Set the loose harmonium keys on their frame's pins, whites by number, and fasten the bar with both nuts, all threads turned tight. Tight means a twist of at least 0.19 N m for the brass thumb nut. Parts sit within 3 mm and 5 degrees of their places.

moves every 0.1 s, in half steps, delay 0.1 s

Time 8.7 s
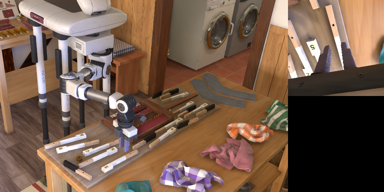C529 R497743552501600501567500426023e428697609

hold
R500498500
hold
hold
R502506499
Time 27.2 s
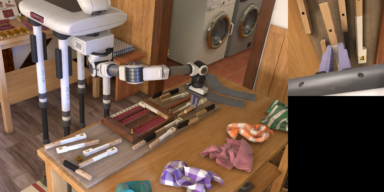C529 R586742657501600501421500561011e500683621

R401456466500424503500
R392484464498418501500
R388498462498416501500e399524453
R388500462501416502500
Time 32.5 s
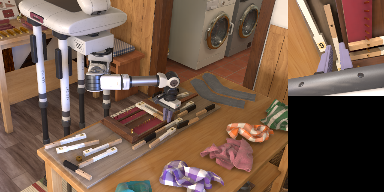C529 R549745617501600501429500570015e458690607

hold
R501502502500500500485
R500506500
R500514500
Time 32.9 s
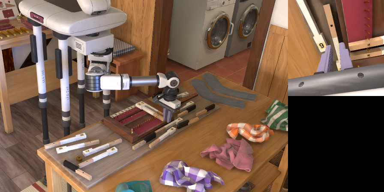C529 R549746617501600501429500570015e458690606

R500522500
R500528500
R500530500
R500526500
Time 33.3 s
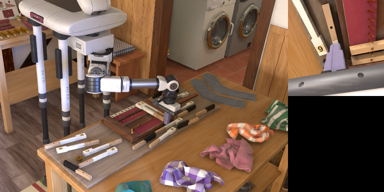C529 R549751617501600501429500570000e458693606

R500518500
R500510500
hold
R500504500
hold
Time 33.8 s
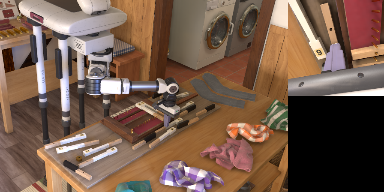C529 R549753617501600501429500570000e459694606

hold
R502504499
R505502496
R505502493
R505502493
hold
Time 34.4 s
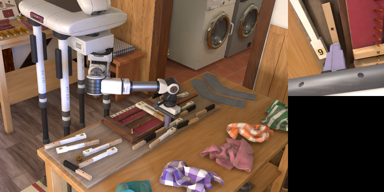C529 R550753616501600501429500570000e459694606

R502502499
R502500499
R502496499
R500490500
R499482498500500500518
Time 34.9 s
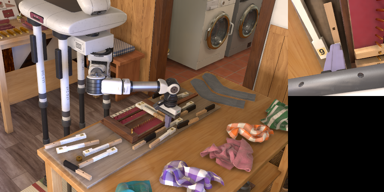C529 R550753616501600501429500570000e460693606

R493482495
R490486490
R488488489
R488488489
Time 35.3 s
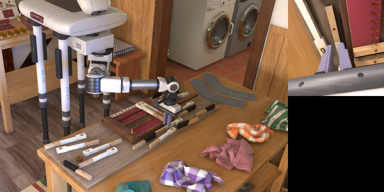C529 R549749615501600501429500570018e458692606

R492492493
hold
hold
R502500503
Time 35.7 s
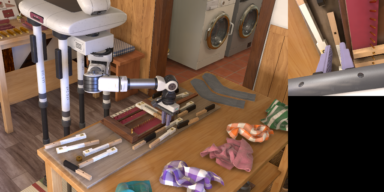C529 R547748614501600501429500570018e456691606

R502500506500500500497
R506502511
R508504517
R507506515
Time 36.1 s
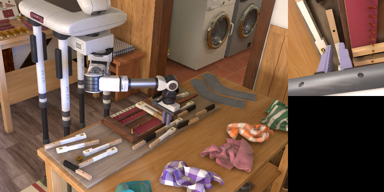C529 R548748615501600501429500570015e457691606

R505508509
R504516505500498500500
R502522503e502518496
R500524500
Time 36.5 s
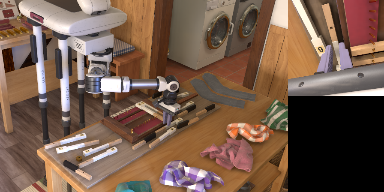C529 R549752617501600501428500570015e459693606

R499522498
R500516500
R500510500
hold
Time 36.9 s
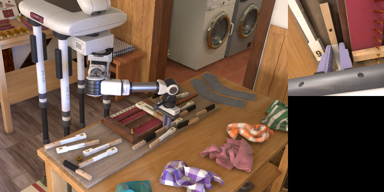C529 R549755617501600501428500570015e459695605

hold
R500500500500500500493
hold
hold
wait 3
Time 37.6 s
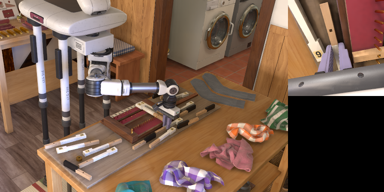C529 R549755617501600501428500570012e459695605

hold
hold
R500488500
R500470500
R500440500
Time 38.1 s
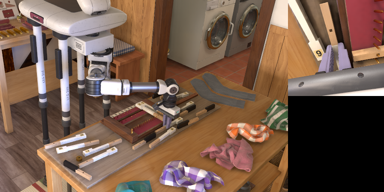C529 R549752617501600501428500570011e459694606

R498416501500498500500
R494408505500488500500
R487416510500474500500
R474446518500448500500e484490502
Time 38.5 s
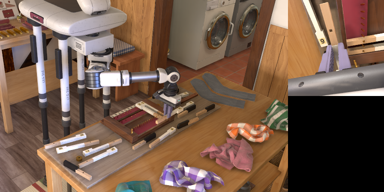C529 R548734618501600501422500563011e458685608

R461476528500422500500e473514496
R452494533501406502500e465528492
R449498538501398502500e465530492
R447502540500394500500e460512498
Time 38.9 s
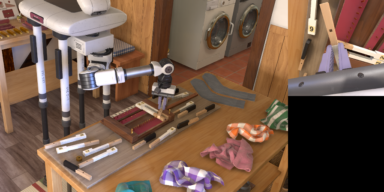C529 R538731625501600501400501502011e451690607

R449510538500396500500e458504502
R453530535500406500500
R461552528501422502500
R474552518501448502500
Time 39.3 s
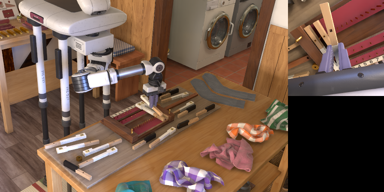C529 R528737632501600500421501438011e443695606

R487536510500472500500
R495518504500488500500
hold
hold
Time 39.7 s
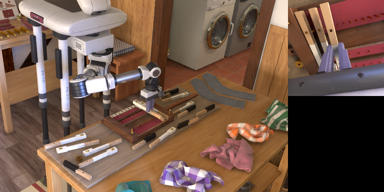C529 R526742634500600501430501428011e441699606

hold
R500502500
R500506500
R500510500
R500512500
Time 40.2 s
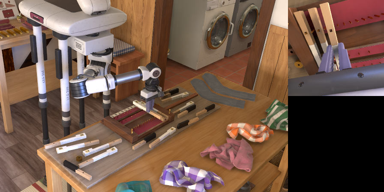C529 R526743634500600501430501429011e441699606

R500514500
R500514500
R500514500
R498516501
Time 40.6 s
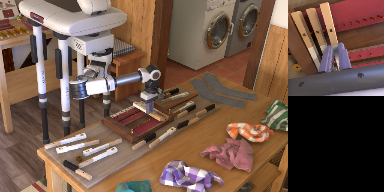C529 R526746634500600501430501429011e441700605

R501516502
R501512502
hold
R500502500
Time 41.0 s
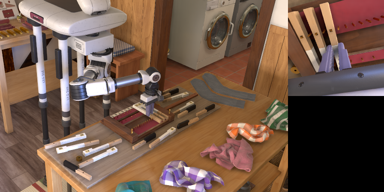C529 R527749634500600501430501429011e441701605

hold
hold
R500502500500500500510
R500502500500500500504
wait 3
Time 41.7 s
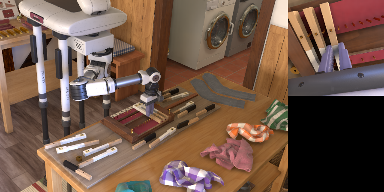C529 R526749634500600501430501429020e441702605

hold
hold
R500488500
R500476500
R500470500
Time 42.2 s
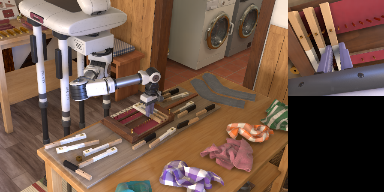C529 R526748634500600501430501429015e441701605

R504470502500504500500
R519480511500518500500
R537492521500536500506
R563500537500562500500e571474500
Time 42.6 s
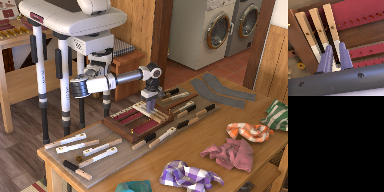C529 R529742635501600501424501435015e446696606

R583502549500582500500
R595502558500594500500
R597500561499600498500
R597500561499600498500
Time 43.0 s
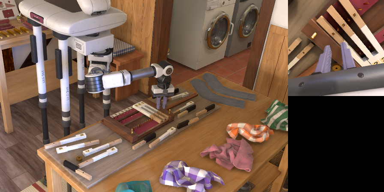C529 R544743644500600501402500482021e462690607

R596500559500598500500
R588500553502590499500e594476538
R573502544500576497500e576486534
R548506528500550497500
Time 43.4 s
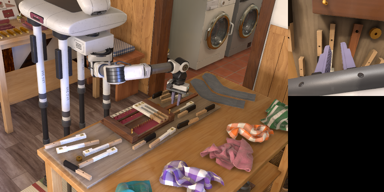C529 R564743657500600501413499550021e484682614

R525506516499526498500
R509504505500510500500
hold
hold
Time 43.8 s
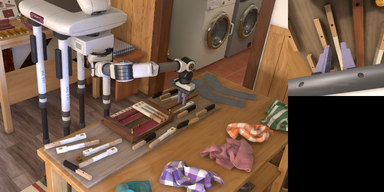C529 R571744661500600501429500570021e492681618

hold
R500506500
R500514500
R500524500
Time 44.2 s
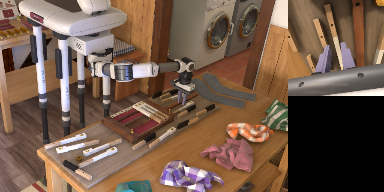C529 R571745661500600501428500570021e492682618

R500530500
R500532500
R500532500
R500526500
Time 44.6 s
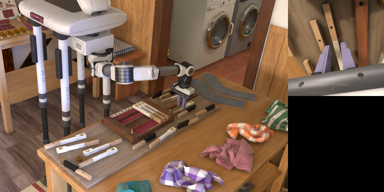C529 R571752661500600501428500570021e493684617

R500520500
hold
hold
R500500500500500500486
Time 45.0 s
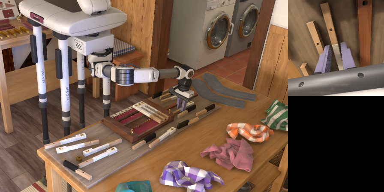C529 R571754661500600501428499570021e493686617

hold
hold
hold
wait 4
R500488500
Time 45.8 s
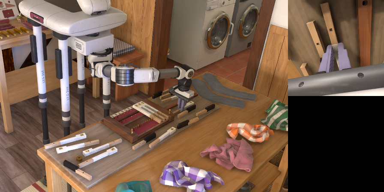C529 R571754661500600501428499570011e493686617

R500470500
R500440500
R499416498500498500500
R488408492500488500500e477468503
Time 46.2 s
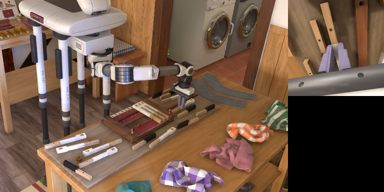C529 R571745661500600501428500570011e491680618

R471416482500474500500e465478495
R443442464500448500500e440496476
R418472448498422501500e416518462
R400492436500406503500
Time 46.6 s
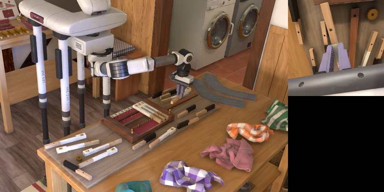C529 R563730656501600501411501546011e479679614

R392500432500398503500
R388504430500394500500
R391510431500396500500
R402532438500406503500e388548487
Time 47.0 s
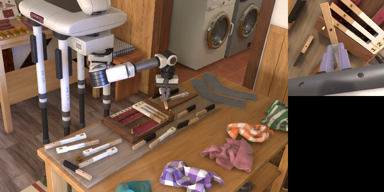C529 R543730643501600500402501483011e460687608

R418554448500420503500e396526501
R445554467500446500500e422506508
R471538482500472500500e457504506
R489520493
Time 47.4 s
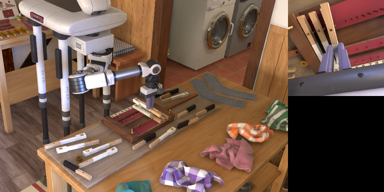C529 R525739632501600500427501432011e439694607

R498506497500498500500
hold
hold
R500502500
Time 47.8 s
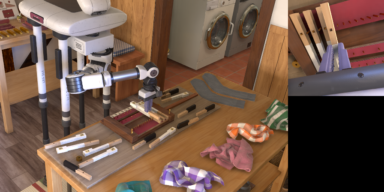C529 R524741631501600500430501429011e437694607

R500504500
R497508500
R497512500
R500514500
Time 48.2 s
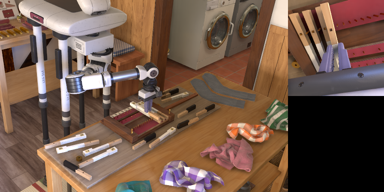C529 R524742631501600500430501429011e436695607

R501514502
R501516502
R501518502501498502500
R502514499
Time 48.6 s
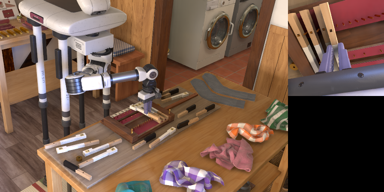C529 R524745631502600500430501429011e436696607

R502508499
hold
hold
hold
